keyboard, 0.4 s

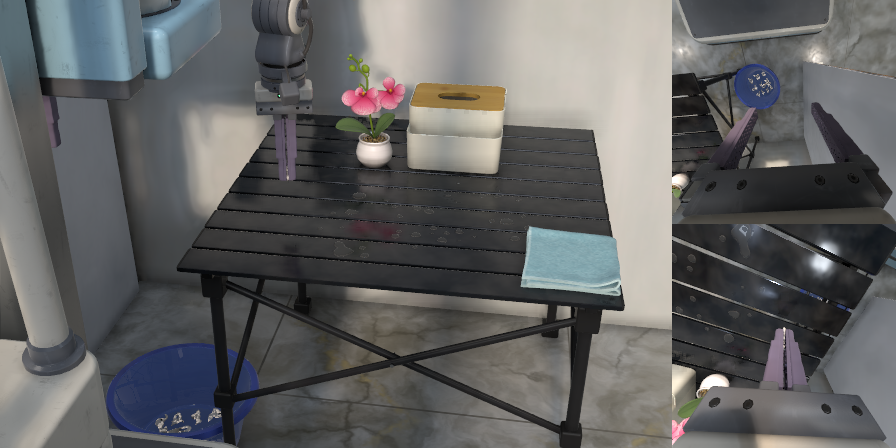R -82 552 1204, 0 100 0, -100 0 -7, 2. L -446 464 1144, 0 100 0, -98 0 19, 80. Camera 1063, -1 47 88, 100 1 0

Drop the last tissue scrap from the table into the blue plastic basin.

R> a95 f7 s3 z3
